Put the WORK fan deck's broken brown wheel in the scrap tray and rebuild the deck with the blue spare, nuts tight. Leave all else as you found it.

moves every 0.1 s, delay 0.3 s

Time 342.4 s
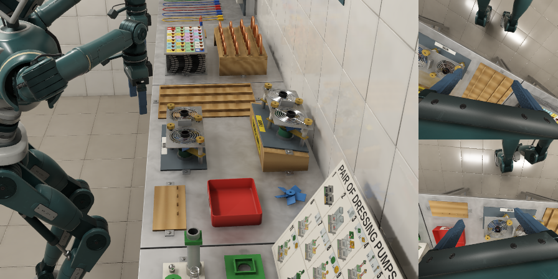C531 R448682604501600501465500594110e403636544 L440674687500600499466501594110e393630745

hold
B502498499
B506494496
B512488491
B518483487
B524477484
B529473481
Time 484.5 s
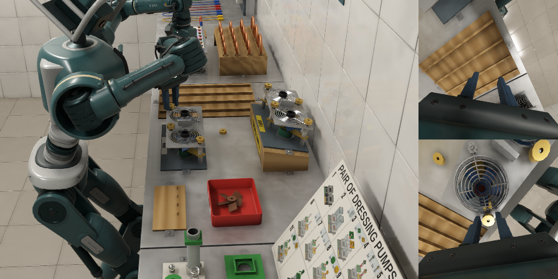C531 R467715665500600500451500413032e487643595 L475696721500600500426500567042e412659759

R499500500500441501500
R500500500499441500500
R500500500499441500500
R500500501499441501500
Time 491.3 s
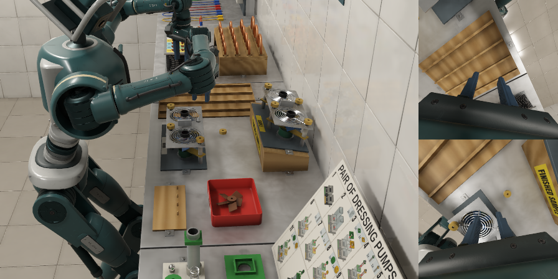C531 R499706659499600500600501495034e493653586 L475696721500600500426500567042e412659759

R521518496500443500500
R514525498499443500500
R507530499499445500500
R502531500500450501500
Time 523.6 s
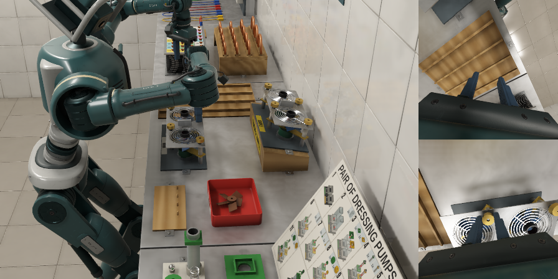C531 R491715644500600500490500400024e494653570 L475696721500600500426500567042e412659759

R500501499500514500500
hold
hold
R501500499500502500511
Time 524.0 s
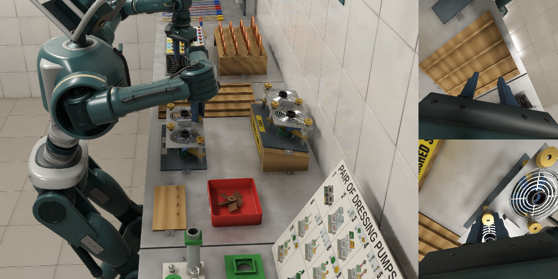C531 R491715644500600500443500418023e494650570 L475696721500600500426500567042e412659759

hold
hold
hold
R500499500
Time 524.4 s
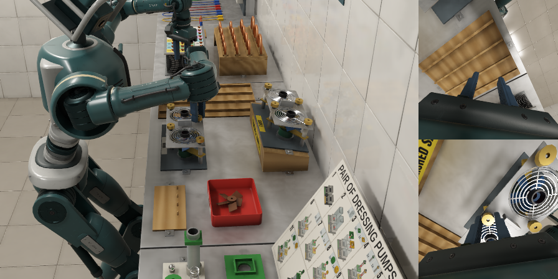C531 R491715644500600500442500419034e494650570 L475696721500600500426500567042e412659759

R500491500
R500482500500499500540
R500472501499495500540
R500466499499490500540
R496464490500484501533
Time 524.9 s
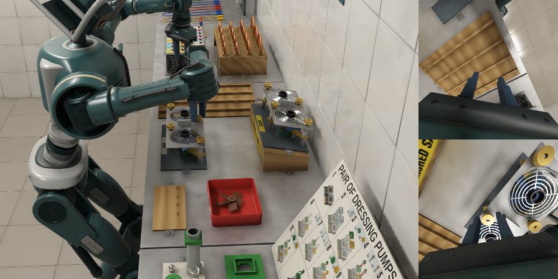C531 R491711644500600500442500418038e493648569 L475696721500600500426500567042e412659759

R492466477500480501500
R488475463500478500500
R484485453500477500500
R481491447499476501500
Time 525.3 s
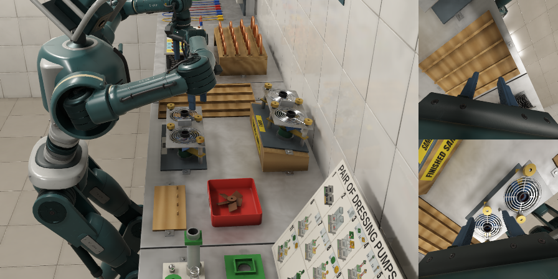C531 R490698641500600500458500409069e491642564 L475696721500600500426500567042e412659759

R481491445499475501500
R481491445499475501500
R481491445499476501500
R482492449499478501500
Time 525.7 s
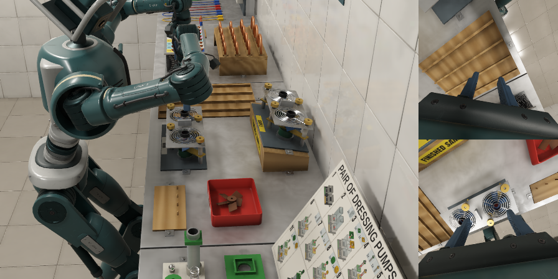C531 R483691620500600500493500400080e487643542 L475696721500600500426500567042e412659759

R484493456499480501500
R488495466499485501500
R492497477499490501500
R496498487500494501500
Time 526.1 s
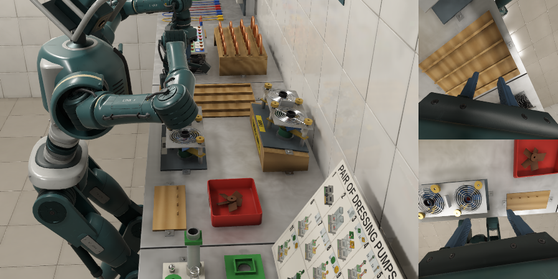C531 R475687597501600500528500404080e477647521 L475696720500600500426500567042e412659759

R498499494500497501500
R499500497
hold
hold
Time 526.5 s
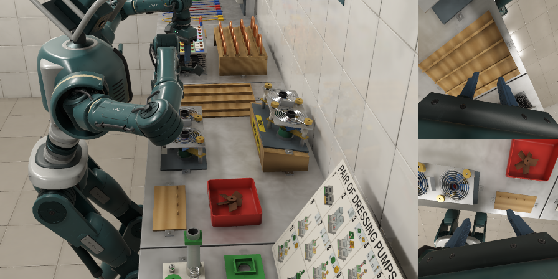C531 R472686588500600500541500409080e472650515 L475696721500600500426500567042e412659759

hold
hold
hold
hold
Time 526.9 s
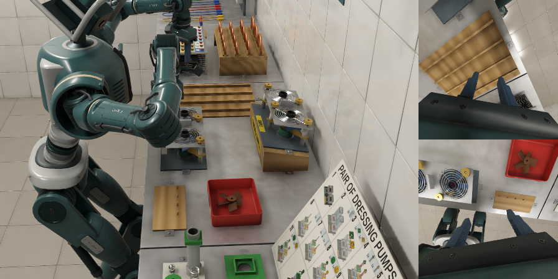C531 R472686587500600500541500409080e472650515 L475696721500600500426500567042e412659759

hold
hold
hold
hold
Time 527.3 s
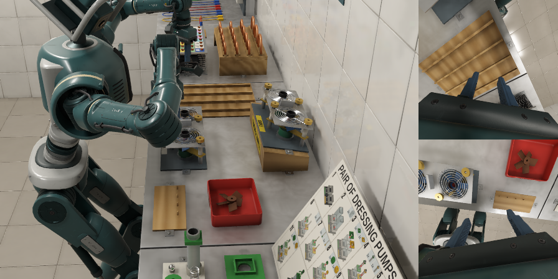C531 R472686587500600500541500409080e472650515 L475696721500600500426500567042e412659759

hold
hold
hold
hold
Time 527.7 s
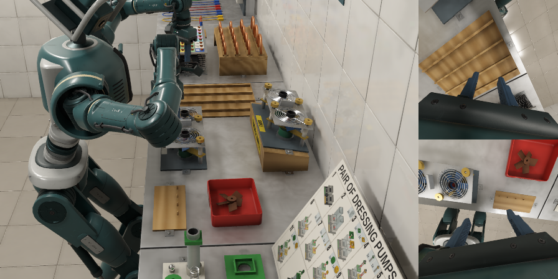C531 R472686587500600500541500409080e472650515 L475696721500600500426500567042e412659759

done
